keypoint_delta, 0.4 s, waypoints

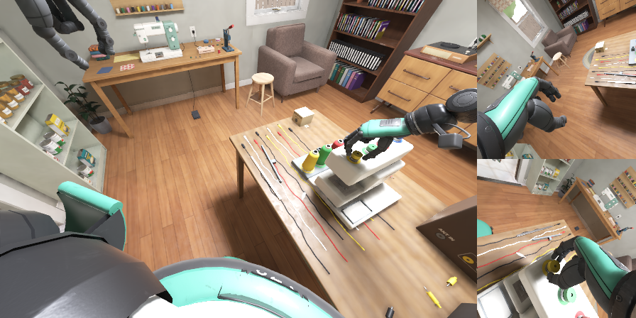R 373 383 334, 1 100 0, -83 1 56, 30, tips 15 24 125, 24 69 125, 7 69 125, -10 40 66, -21 39 60. L -272 98 339, 5 99 13, -34 14 -93, 40, tips 15 -19 125, 24 -74 126, 6 -74 125, -10 -40 66, -21 -40 59. Base. Head 20 48. Camera 646, -1 77 64, 100 2 0

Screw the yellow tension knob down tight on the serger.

R501500500496500534499499463t500507500i500495500m500495500r500500500l500500500 L500500500498501496501500505t500500500i500499500m500500500r500500500l500500500 B500500500
